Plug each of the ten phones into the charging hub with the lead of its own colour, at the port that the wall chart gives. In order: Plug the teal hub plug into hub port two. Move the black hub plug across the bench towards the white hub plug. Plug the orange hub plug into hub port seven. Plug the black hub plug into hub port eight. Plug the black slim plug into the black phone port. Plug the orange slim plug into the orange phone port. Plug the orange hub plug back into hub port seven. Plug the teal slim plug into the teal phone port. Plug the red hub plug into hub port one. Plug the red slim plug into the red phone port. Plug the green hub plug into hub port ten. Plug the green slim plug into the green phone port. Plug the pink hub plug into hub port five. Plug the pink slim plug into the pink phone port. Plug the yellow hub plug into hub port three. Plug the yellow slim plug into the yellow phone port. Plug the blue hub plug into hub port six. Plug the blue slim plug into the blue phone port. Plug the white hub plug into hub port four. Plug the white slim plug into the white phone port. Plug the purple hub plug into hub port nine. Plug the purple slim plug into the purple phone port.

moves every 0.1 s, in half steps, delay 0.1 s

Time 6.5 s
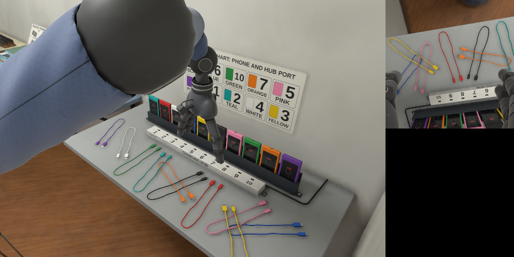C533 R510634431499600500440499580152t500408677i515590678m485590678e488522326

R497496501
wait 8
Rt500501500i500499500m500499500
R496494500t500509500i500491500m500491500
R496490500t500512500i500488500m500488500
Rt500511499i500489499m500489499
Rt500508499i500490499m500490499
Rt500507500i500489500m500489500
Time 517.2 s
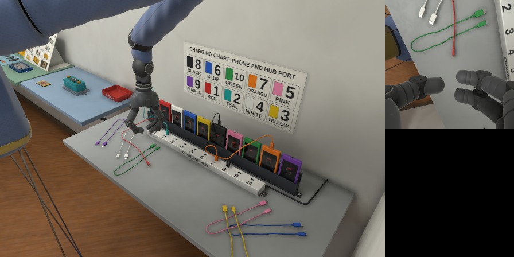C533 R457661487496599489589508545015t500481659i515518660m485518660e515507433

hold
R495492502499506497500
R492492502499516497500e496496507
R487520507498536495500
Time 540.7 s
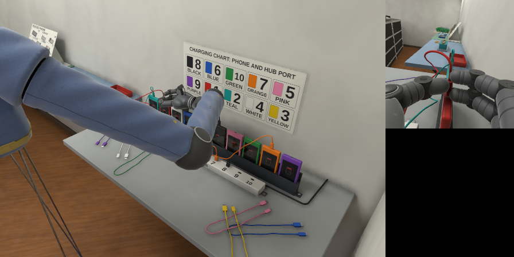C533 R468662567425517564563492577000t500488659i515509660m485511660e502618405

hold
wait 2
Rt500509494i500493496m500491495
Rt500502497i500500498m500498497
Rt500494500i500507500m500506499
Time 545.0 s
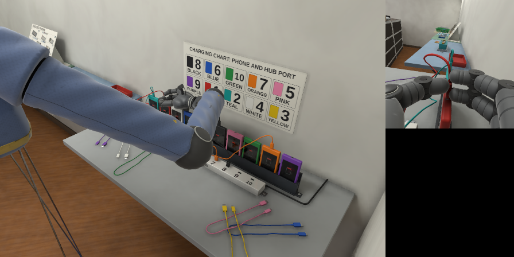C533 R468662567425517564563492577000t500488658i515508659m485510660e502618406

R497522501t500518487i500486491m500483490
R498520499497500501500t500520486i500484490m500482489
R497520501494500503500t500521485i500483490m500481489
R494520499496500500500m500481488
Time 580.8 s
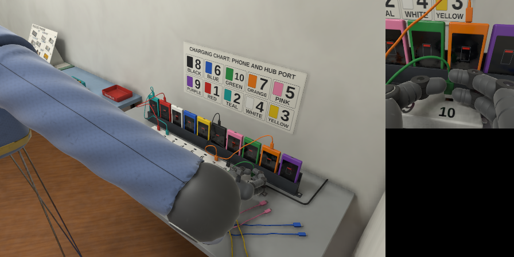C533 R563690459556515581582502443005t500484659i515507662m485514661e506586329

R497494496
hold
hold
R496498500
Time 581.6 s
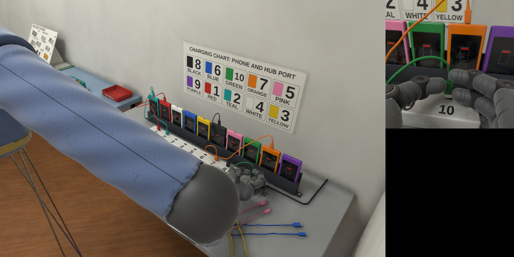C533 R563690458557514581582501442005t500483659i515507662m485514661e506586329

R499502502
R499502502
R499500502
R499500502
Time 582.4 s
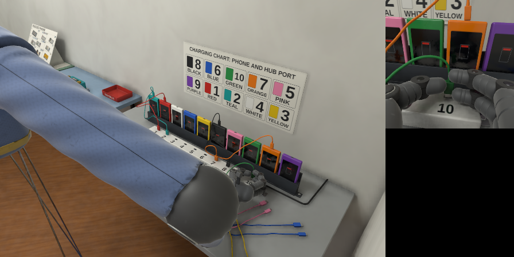C533 R563691459557514581582501442005t500483659i515507662m485514661e506588330

R497500501
R497502501t500510495m500491496
Rt500511494i500490493m500490495
R497496501t500512493i500489492m500489494
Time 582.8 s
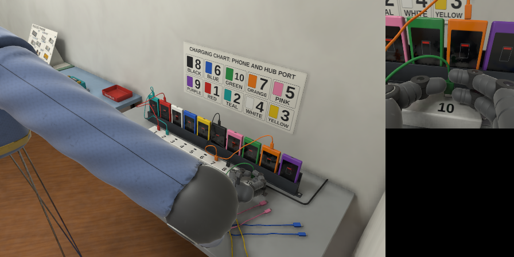C533 R563692459557514581582501442005t500483659i515507662m485514661e506588330

hold
hold
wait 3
R499492502t500509495i500491494m500492496
R499486502
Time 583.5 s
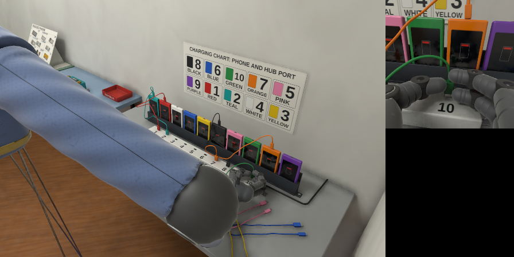C533 R563692459557514581582501442005t500483659i515507662m485514661e506588330

R496482498t500510495
R495482497t500511494i500490493m500491495
R496488495t500509495i500491494m500492496
hold
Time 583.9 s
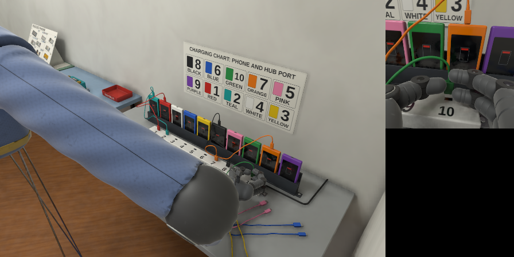C533 R563689459557514581582501442005t500483659i515507662m485514661e506587329

hold
R497496501
hold
R496498500
R495498497
R496500498
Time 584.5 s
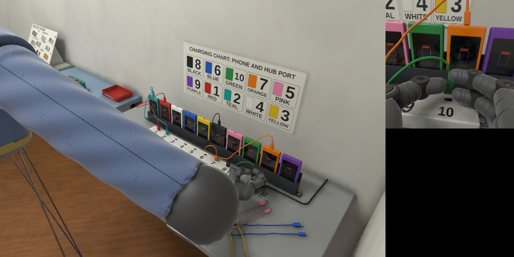C533 R563689458557514581582501442005t500483659i515507662m485514661e506587328

R497500501
R498502504
R499502502
R499500502
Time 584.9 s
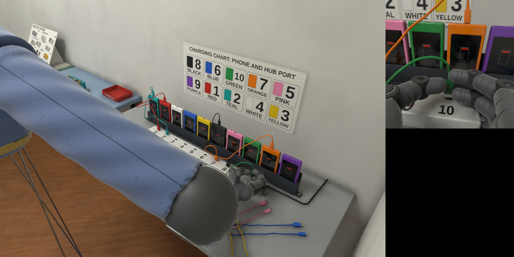C533 R563690458557514581582501442005t500483659i515507662m485514661e506587329

R498500504
R498500504
R498500504
R499500502
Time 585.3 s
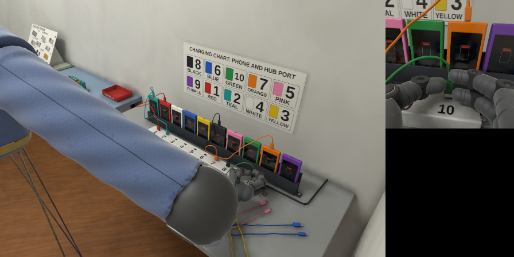C533 R563691459557514581582501442005t500483659i515507662m485514661e506588329

hold
R499500502
hold
R497496501t500510495m500491496
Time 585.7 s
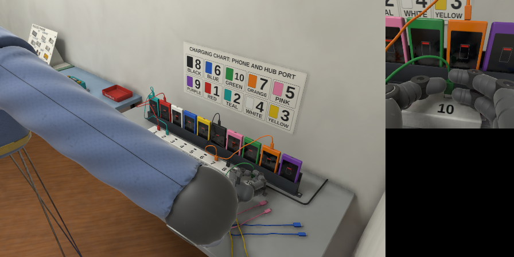C533 R563691459557514581582501442005t500483659i515507662m485514661e506588330

Rt500511494i500490493m500491495
hold
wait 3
R499492502
R497486501t500512493i500489492m500489494
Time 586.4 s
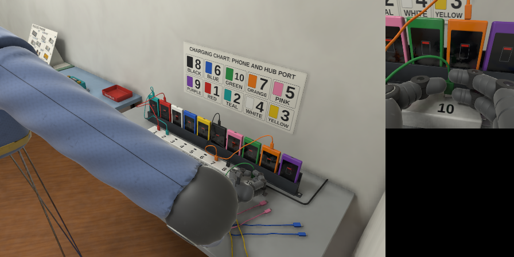C533 R563692459557514581582501442005t500483659i515507662m485514661e506588330

R496482500
R495484497t500511494i500490493m500490495
R496490495t500509495i500491494m500492496
hold
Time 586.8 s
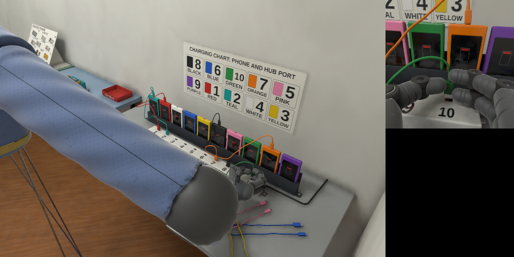C533 R563689459557514581582501442005t500483659i515507662m485514661e506587328

hold
R497496501
hold
R495498497498498499500
hold
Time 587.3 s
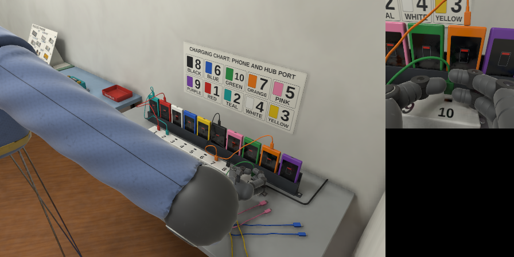C533 R563689459557514581582501442005t500483659i515507662m485514661e505587328

R495500497
R497502501499500502500
R499502502
R501500503
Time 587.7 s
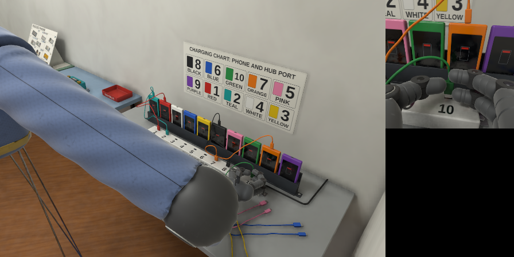C533 R563690458556515581582501443005t500483659i515507662m485514661e505587328

R498500504
R498500504
R499500502
R499500502
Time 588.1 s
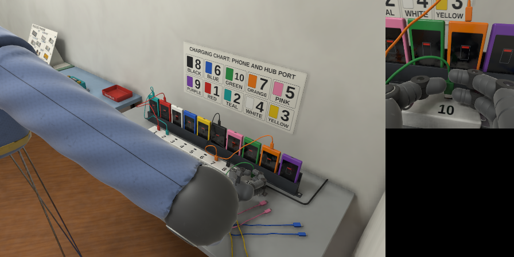C533 R563691459556515581582501443005t500483659i515507662m485514661e506587328

R499500502
R497500501
R497500501
R497500501
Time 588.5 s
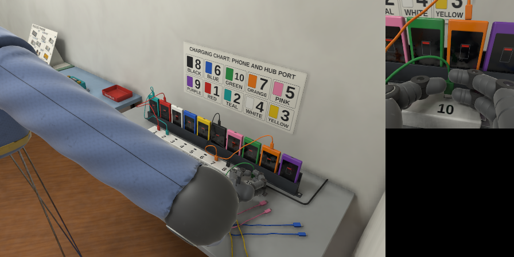C533 R563691459556515581582501443005t500483659i515507662m485514661e506588329

R497502501
R497496501t500510495m500491496
Rt500511494i500490493m500491495
hold
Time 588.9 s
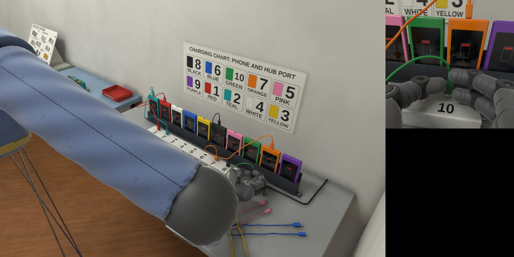C533 R563692459556515581582501443005t500483659i515507662m485514661e505588329

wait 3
R497496501t500513492i500488492m500488494
R497502501t500520487i500483488m500483490
R497510501t500523485i500480486m500481489
R497518501t500521486i500481487m500482489
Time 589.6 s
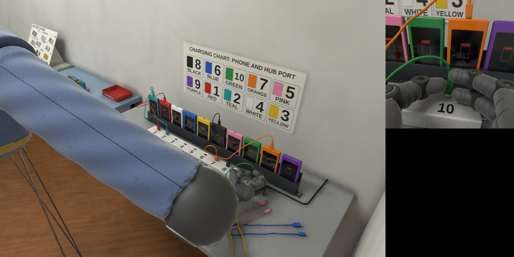C533 R563692459556515581582501443005t500484659i515507662m485514661e505588329

R497522501t500523484i500480485m500480488
R497520501496500498500
R497518501492500498500
R496518503488500498500
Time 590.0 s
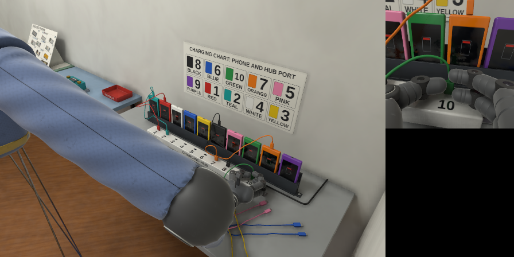C533 R563693459557515581582499443004t500484659i515507662m485514661e505590330

R495518504485500498500
R495518502488500498500
R494518499
hold
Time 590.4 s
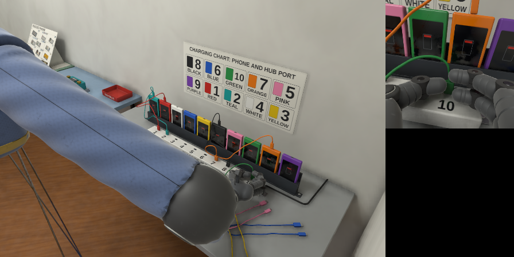C533 R563693459557519580582495443004t500484659i515507662m485514661e506587329

hold
R494508499t500521486i500482487m500482489
R494500499t500511493i500494493m500491494
R494498499t500499498i500507497m500501498
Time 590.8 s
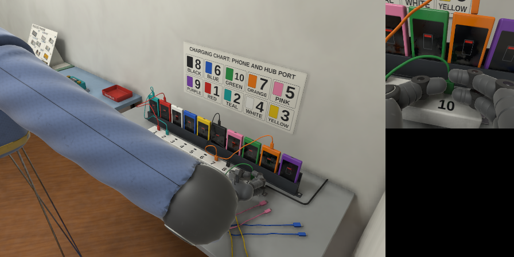C533 R563693459557520580582494443004t500484659i515507662m485514661e506587329

Rt500495500i500512498m500505499
Rt500494501i500512499m500505500
R494494499500500500500t500495501m500506501
Rt500498500i500503500
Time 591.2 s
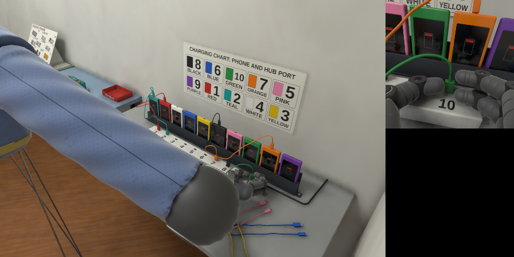C533 R563693459557521580582494443016t500479659i515519660m485519660e506586328

Rm500501500
Ri500499500m500499500
Rt500501500
R496498498i500501500m500499500
R487492486t500504499i500498500m500498499
R472484473t500501500m500498500
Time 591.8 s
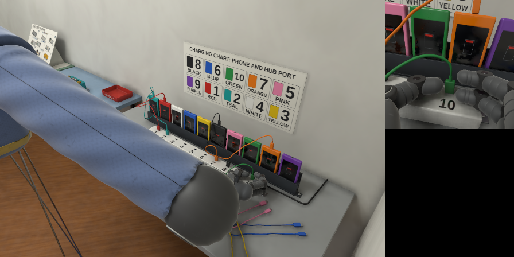C533 R563693459557521580582494443018t500479659i515520660m485520660e506586328

R441470463498500499500t500503498i500497499m500497499e489476462
R416458463494496494500t500499500i500500501m500500501e488464455
R413456479471488475500i500500501e492452457
R423464499445478454500t500499501e495448463
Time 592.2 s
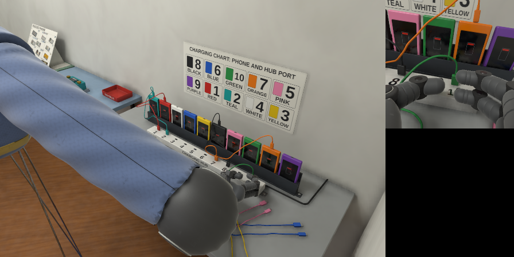C533 R552688452557522579582492444014t500481657i515518659m485518660e503581320

R438474514433470443500e499448472
R449480518430464441500e502452480
R456484517430458441500
R461484517430454441500
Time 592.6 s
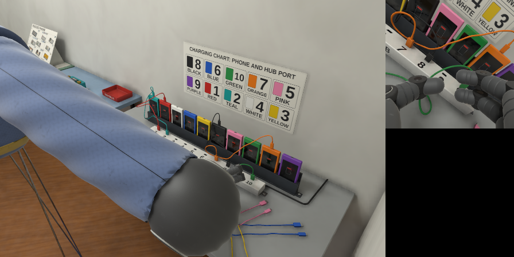C533 R539683453553536577578443474015t500480658i515518660m485518661e503571314

R463486514432452442500
R464486516435448444500
R465488517436444446500m500500499e506468501
R467490518438442447500e511468509
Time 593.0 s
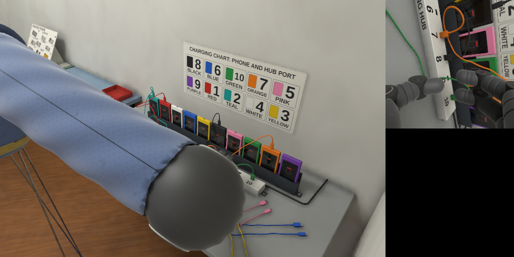C533 R531681456546551573545416531015t500480658i515518660m485519661e503564311

R469490519439438450500
R467492518440436451500
R467490518443432455500
R467492518446428457500
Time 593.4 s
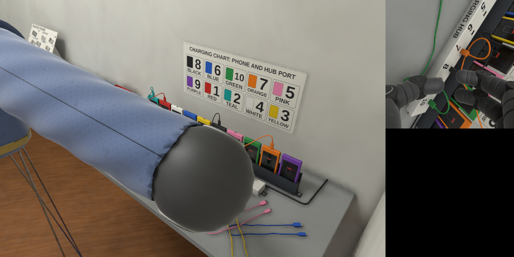C533 R524681460538566565491433574015t500480658i515518660m485518660e505559314

R470492518447426459500e524480539
R469494519449422460500e529480550
R470494522451420464500e533480557
R466496520454418468500e532480566
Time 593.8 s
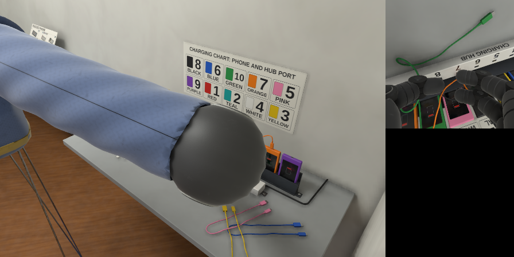C533 R517680463528578555434473571015t500480658i515518660m485518660e510555321

R466496520456416471500e534478571
R466496520458414472500e534478578
R468500521461412476500e534480583
R465500522463410480500e532478591
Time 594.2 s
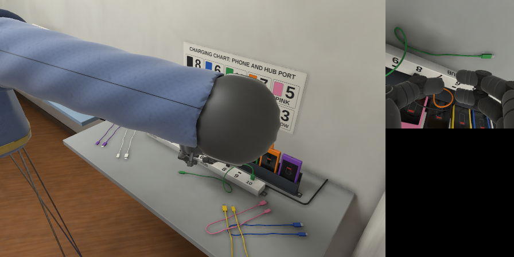C533 R511680467517589543403508521015t500480658i515518660m485518660e517551335

R464500524466408483500e530478594
R462502523469408485500e527476595
R462504523472406489500e525474600
R460506523474404493500e522476601
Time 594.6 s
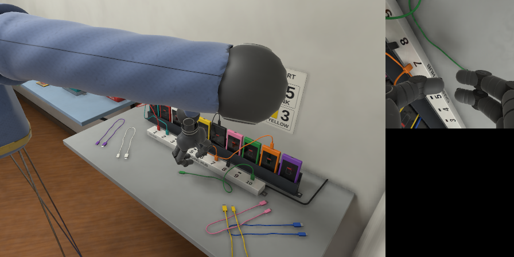C533 R504681470506596529413519454015t500480658i515518660m485518660e523546353

R457508524478406495500e518480599
R455510523480412498500e514486599
R454516521487428499500e507494586
R455522519491448500500
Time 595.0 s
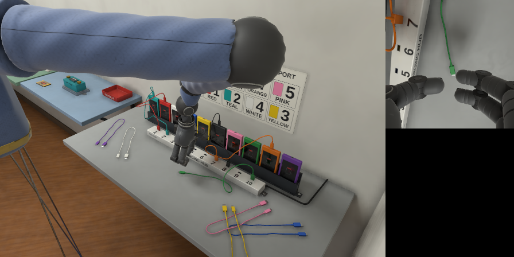C533 R495683474495599514463511408015t500480658i515518660m485518660e527541374

R467522514496472500500
R480520507
R491510500
hold
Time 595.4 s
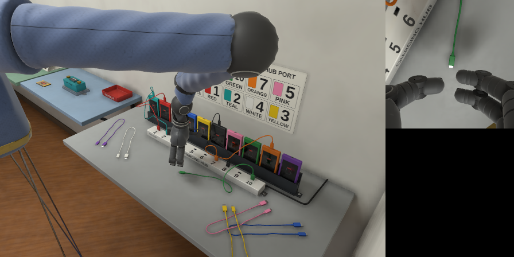C533 R489688477492599508487507401015t500480658i515518660m485518660e527543385

hold
hold
R505506503500502500500
R513516501500504500500
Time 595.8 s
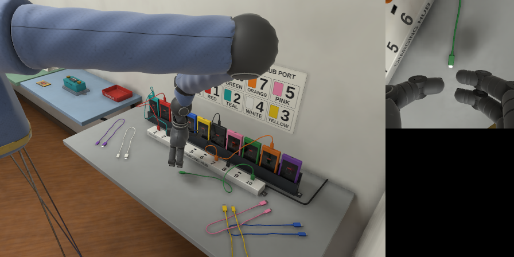C533 R489689477492599508486507401015t500480658i515518660m485518660e527543385

R522532498500506500500
R524544497501508498500
R520548497
R512540500501504498500e497536496
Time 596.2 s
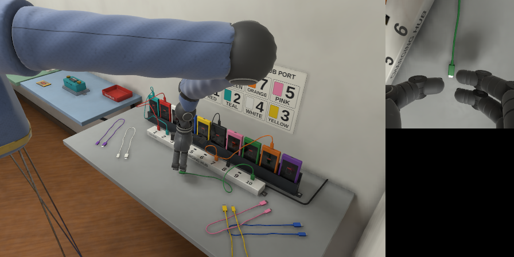C533 R493695477493599509482507402015t500480658i515518660m485518660e527547385

R502528501500502500500e497538494
R500516500e497532489
R498506499e498520492
Re498510495
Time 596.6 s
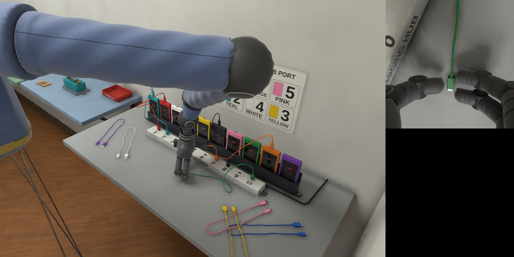C533 R495703477493599509481507402015t500480658i515518660m485518660e526554385

hold
hold
R497498501
R498502499499500497500
R498506499497498496500
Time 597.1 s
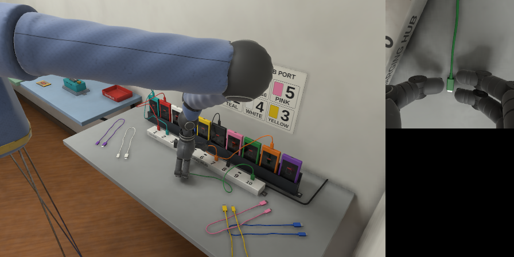C533 R495703477493599509481507402015t500480658i515518660m485518660e526555384

R498508499
R497506501499500497500
R497504501
R497504501
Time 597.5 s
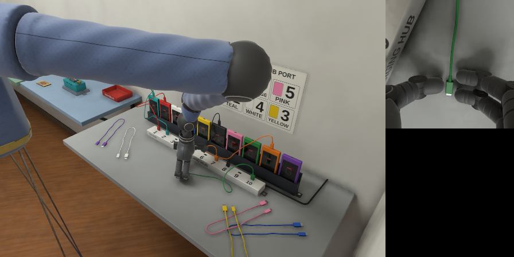C533 R495705477495600508481506402015t500480658i515518660m485518660e526556386

R498506499
R498506499
R497506501
R497496501
